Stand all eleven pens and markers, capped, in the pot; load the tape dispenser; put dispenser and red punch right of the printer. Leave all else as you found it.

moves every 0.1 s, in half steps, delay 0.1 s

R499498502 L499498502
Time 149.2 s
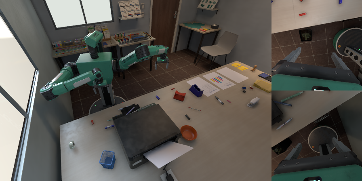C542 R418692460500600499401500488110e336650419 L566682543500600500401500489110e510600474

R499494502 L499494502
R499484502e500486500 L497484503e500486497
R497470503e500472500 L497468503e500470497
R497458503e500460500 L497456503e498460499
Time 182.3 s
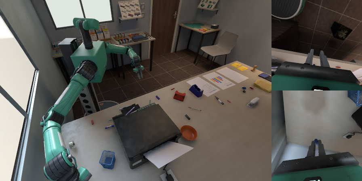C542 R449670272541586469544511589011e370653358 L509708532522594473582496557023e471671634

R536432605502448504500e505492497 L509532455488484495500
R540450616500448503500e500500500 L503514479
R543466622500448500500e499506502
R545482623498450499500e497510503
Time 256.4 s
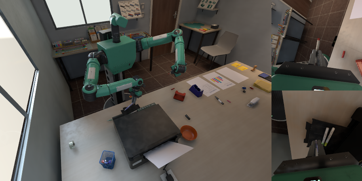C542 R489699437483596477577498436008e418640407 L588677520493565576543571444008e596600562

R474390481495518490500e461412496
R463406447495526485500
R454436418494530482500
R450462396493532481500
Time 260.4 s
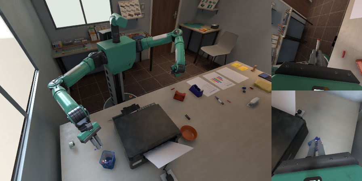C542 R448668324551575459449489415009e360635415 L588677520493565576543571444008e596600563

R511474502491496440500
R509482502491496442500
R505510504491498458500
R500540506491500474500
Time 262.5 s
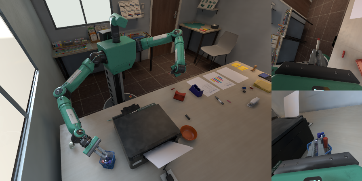C542 R451699324582539459451511413009e355659422 L588677520493565576543571444008e596600563

hold
hold
hold
R496494505
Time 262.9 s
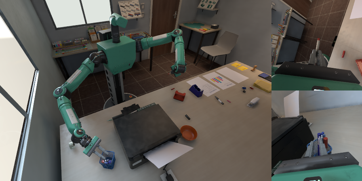C542 R451699324582539459451511413019e355659422 L588677520493565576543571444008e596600563

R480480511
R460462521498500499506
R451440529499498502500
R453422533498498506500
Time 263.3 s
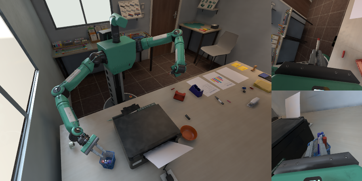C542 R447695326582539458451511413025e350655425 L588677520493565576543571444008e596600562

R470404538497496513500
R495400549495492522500
R524424573492488530500
R547456596492484540500
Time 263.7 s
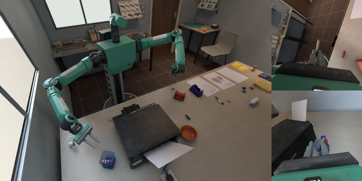C542 R440676334579546460453504412025e339642429 L588677520493565576543571444008e596600563

R560484605492484543500
R566500604490484542500
R566504604492482540500
R563504605494480540500
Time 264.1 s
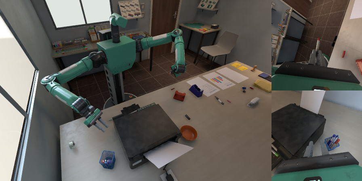C542 R452671356566566464466484407025e339637429 L588677520493565576543571444008e596600562

R558504595496482536500
R553502588497482531500
R555502590498480533500e576542457
R558504598501478535500e600570454
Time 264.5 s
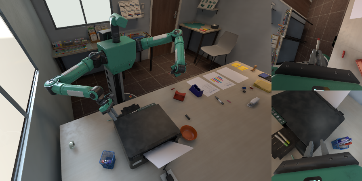C542 R465672377550581469485473405025e349639422 L588677520493565576543571444008e596600562

R563506605503476537500e621568454
R563504607501474538500e634554457
R563502610504474538500e646546465
R562500609506474536500e650540476
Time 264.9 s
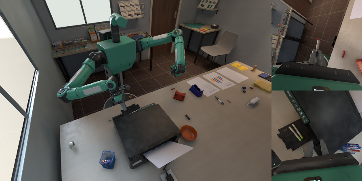C542 R478673399531592476510472404025e373652412 L588677520493565576543571444008e596600562

R563504607508472536500e655534488
R563514605510472538500e652522499
R558532595510472535500e625498502
R549564572508476531500e581472498
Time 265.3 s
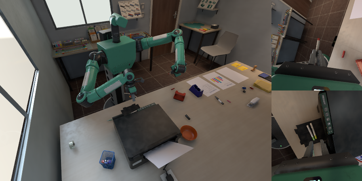C542 R493675422508599486536484408025e407659409 L588677520493565576543571444008e596600563

R534592543506480524500e546458495
R519606511507488514500e518478497
R508600494506494508500e505514504
R503580490505494504500e503528508
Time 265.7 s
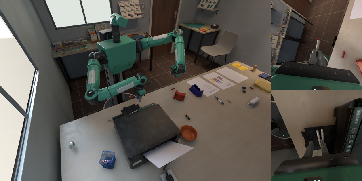C542 R501693433491599491551497414025e419653409 L588677520493565576543571444008e596600563

R501552493503496503500
R498524496
hold
hold
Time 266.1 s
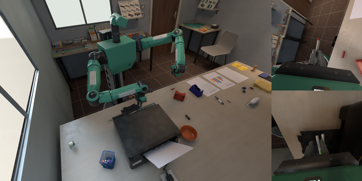C542 R502706431488599493553501415025e420658410 L588677520493565576543571444008e596600563

hold
R499498502
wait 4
R497498500
R496498499
hold
hold
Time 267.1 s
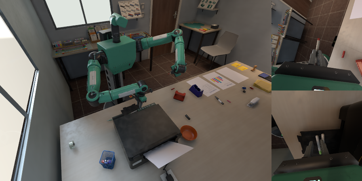C542 R502706431488599493553500415025e419658410 L588677520493565576543571444008e596600563

hold
R494524498500502500500
R490546497498506499500
R488548495
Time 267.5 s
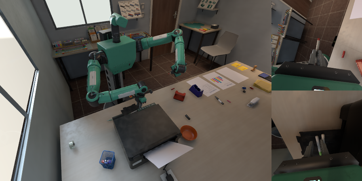C542 R501711430488599493551500414025e418660411 L588677520493565576543571444008e596600563

R490540497500502500500
R493532499
R496526499
R496514499
